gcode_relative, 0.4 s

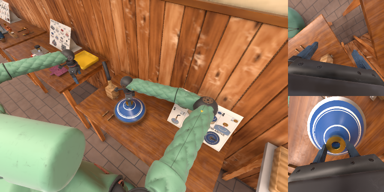R 674 105 151, 0 0 -100, 87 50 0, 58. L 696 571 234, 0 0 -100, 87 49 0, 110. Base. Camera 91 -251 1015, 60 24 -76, 37 -93 -1

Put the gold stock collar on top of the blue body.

T1 G91 G1 X2.2 Y3.7 Z-14.2 A0.0 B0.0 C0.0 S48.0
